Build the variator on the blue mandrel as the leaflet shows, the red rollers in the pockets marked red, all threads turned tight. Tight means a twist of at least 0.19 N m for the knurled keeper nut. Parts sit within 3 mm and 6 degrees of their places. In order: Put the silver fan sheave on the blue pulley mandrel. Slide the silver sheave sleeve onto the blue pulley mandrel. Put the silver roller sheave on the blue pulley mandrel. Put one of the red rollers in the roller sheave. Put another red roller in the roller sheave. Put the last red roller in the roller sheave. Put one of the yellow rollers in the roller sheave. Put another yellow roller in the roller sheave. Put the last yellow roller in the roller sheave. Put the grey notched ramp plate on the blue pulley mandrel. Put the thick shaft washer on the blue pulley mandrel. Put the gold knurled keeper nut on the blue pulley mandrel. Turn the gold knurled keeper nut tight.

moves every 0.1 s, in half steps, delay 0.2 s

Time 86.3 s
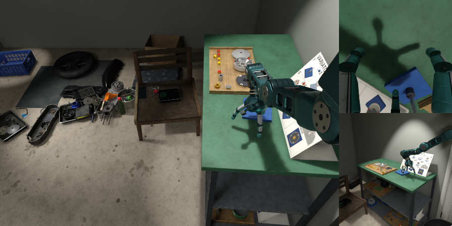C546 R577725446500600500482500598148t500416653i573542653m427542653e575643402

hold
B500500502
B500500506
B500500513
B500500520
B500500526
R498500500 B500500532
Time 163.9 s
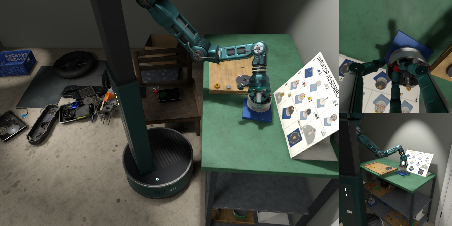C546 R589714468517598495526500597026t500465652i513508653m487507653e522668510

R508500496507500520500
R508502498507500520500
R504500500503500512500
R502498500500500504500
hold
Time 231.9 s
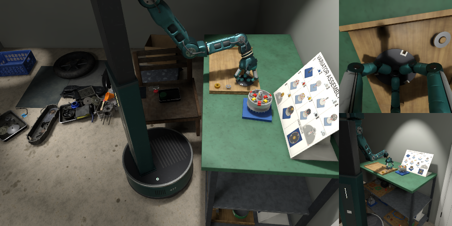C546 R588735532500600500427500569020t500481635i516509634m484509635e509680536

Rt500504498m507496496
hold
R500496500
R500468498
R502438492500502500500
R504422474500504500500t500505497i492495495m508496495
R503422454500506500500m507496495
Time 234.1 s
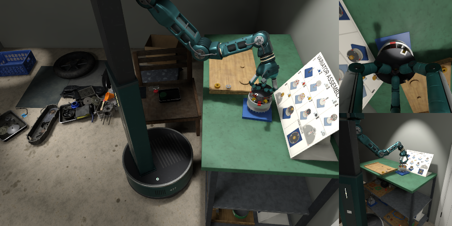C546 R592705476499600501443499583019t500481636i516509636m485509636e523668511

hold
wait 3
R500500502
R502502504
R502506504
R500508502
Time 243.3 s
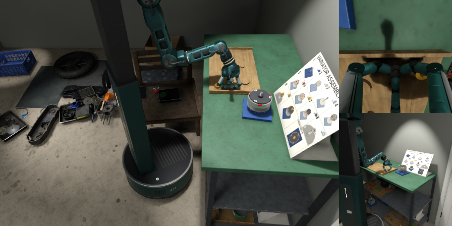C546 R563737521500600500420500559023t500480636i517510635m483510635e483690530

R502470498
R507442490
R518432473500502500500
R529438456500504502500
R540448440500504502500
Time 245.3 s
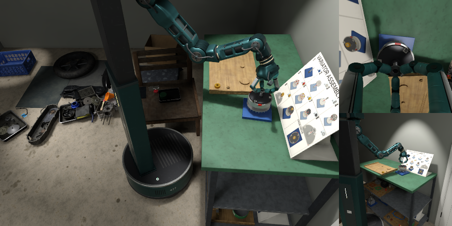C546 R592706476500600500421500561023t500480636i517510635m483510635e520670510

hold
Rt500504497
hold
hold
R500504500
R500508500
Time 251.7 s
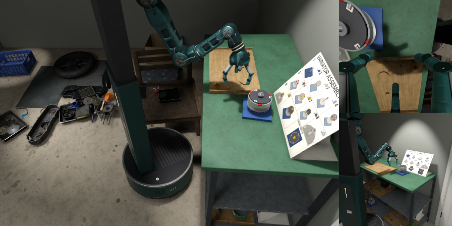C546 R565707505500600499424501565099t500438653i548528653m452528653e497686526

R446534559500496502500t500509500i490494500m510494500
R457536547500496502500t500509500i489494500m511494500
R474534528t500511500i489494500m511494500
R489530513t500512500i495497500m505497500
R496518504t500512500i495497500m505497500
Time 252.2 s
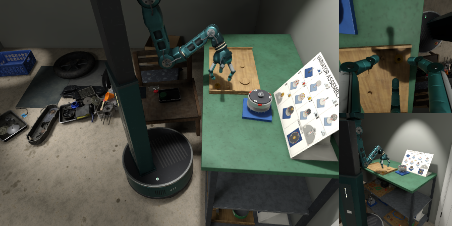C546 R549717523500600499422501562064t500452653i532518653m468518653e476691531

Rt500513500m502499500
Rt500503499i494497499m506497499
Rt500502500i499500500m501500500
Rt500502499i499499499m501499499
Rt500504500i502501500m499501500
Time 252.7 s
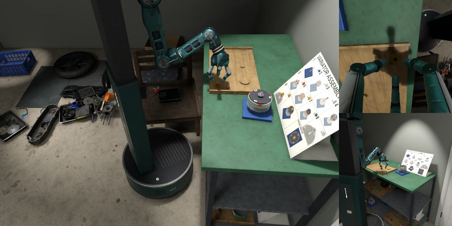C546 R548720524500600500422500562043t500468653i525514653m475515653e475692531

hold
hold
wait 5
R500524500
R500550500
R500554500
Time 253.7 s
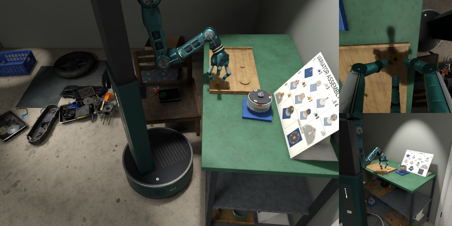C546 R548721524500600500422500562041t500471652i525515652m475514652e474692531

R500544498
R498534498
R500524500
hold
R500502500
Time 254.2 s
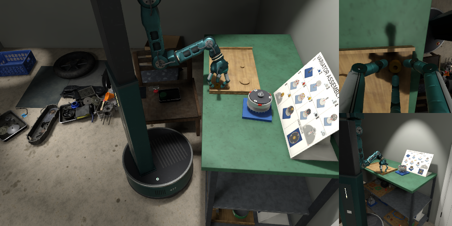C546 R548733523499600500422500562041t500471652i525515652m475514652e470692531

hold
hold
Rt500505500i496498500m504498500
Rt500510500i491495500
Rt500505500m504498500
Rt500505500i496498500m504498500
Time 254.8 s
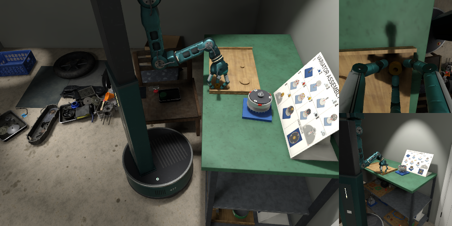C546 R548734524500600500422500562035t500475652i522513652m477513652e470692531

Rt500499500i501500500m504498500
Rt500504498i496497498m504498498
Rt500508496i489494495m509495495
Rm508495496
Rt500509497i489493495m510494496
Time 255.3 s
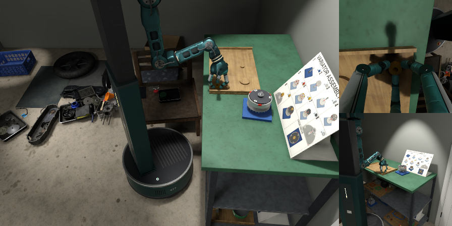C546 R548734524500600500422500562029t500478652i519511652m480512652e470692531

Rm510494496
hold
Ri489493494m510494495
hold
R502486498
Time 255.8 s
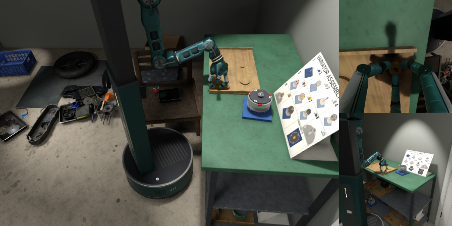C546 R548734524500600500422500562027t500479652i518511652m480512652e470692531

R506460494
R519446481500502500500
R534450464500504500500t500509496i488493494m511494495
R547458449500504500500t500511495i487492493m513493494
R558460439500504500500t500512495i485491492m514492493
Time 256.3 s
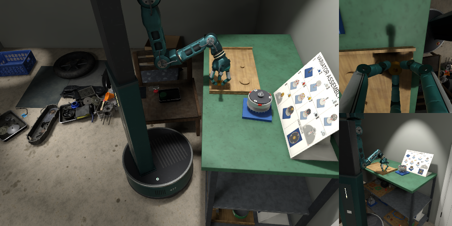C546 R551726521500600500422500563027t500479652i518510652m480511652e474692531

R560458436500504500500i484490492m515491493
R560456434t500512495i484490492
R560456436i484490492
R560458436
R560458436
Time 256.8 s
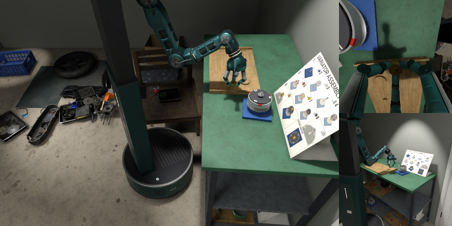C546 R567714504500600500424500565026t500479652i518510652m480511652e493687526

R560458436
R560458436500498500500
R558460437500496498500
R552468443498496498500
R541480454
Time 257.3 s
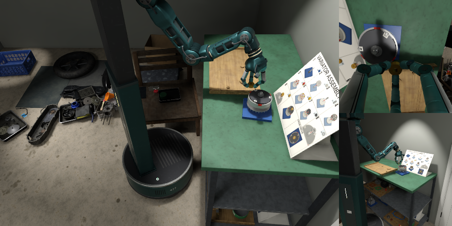C546 R585702484500600501423499564026t500479652i518510652m480511652e516674514

R530496470
R515510485500498498500
R506514494
hold
hold
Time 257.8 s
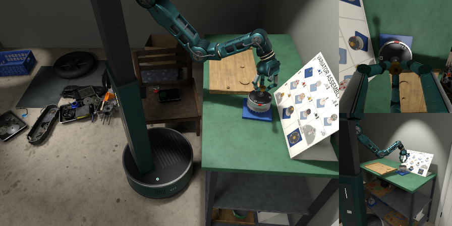C546 R592701477500600500422499563026t500479652i518510652m480511652e522669509

hold
hold
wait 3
R498502500
R498506500
R500510498
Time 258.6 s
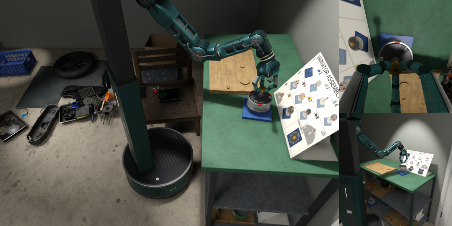C546 R592702477500600500422500563026t500479652i518510652m480511652e521669509

R500510498
R500510500i485490492
R500510500
R500508500
Ri485490492
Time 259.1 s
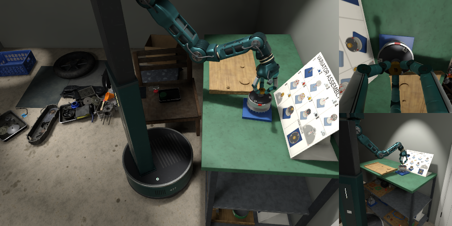C546 R592705476500600500422500563026t500479652i518510652m480511652e521669509

Ri485490492
Ri485490492
Ri485490492
R500502500i485490492
R500504500i485490492
R500504500i485490492
R500504502i485490492
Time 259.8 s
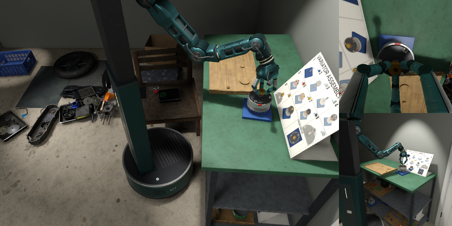C546 R592706476500600500422500563026t500479652i518510652m480511652e520670510

Ri485489492
Ri485489492
Ri485489492
Ri485489492
Ri485489492
R500502500500506500500i485489492
R500502500500518500500i485489492
R500500500500528500500i485489492m515492492
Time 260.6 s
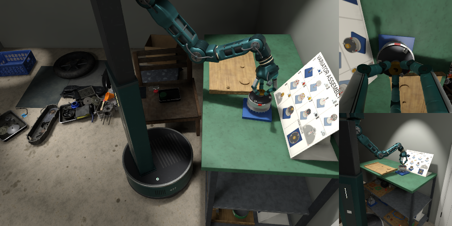C546 R592707476500600500423500564026t500479652i518510652m480511652e520670510

R500500500500534500500i485489492
R500502500500536500500i485489492
R500500500500536500500i485489492
R500500500500536500500i485489492
R500502500500536500500i485489492
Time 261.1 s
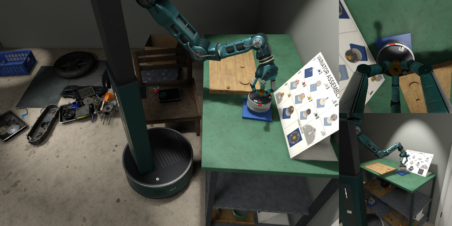C546 R592706476500600500447500585026t500479652i518510652m481511652e523668511

R500500500500536502500i485489492
R500500500500536502500i485489492
R500502500500536500500i485489492
R500500500500534500500i485489492
R500500500500524500500i485489492
